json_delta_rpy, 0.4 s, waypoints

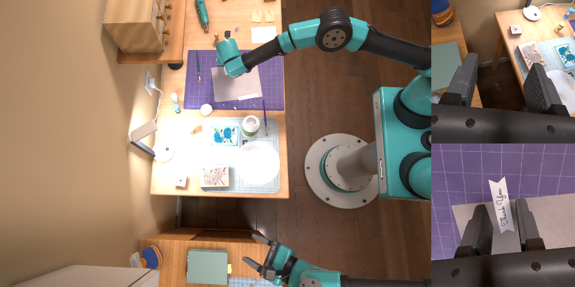R 839 -341 52, 8 -33 -94, -97 -25 1, 30. L 692 445 352, 83 -31 -46, -34 -94 0, 56. Camera 755 340 1118, 9 -25 -97, -99 -9 -7

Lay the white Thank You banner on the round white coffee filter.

{"right": {"position": {"x": 7.0, "y": -10.8, "z": -32.2}, "rotation": {"roll": 0.0, "pitch": 0.0, "yaw": 1.0}}, "left": {"position": {"x": 0.2, "y": -0.2, "z": -0.1}}}
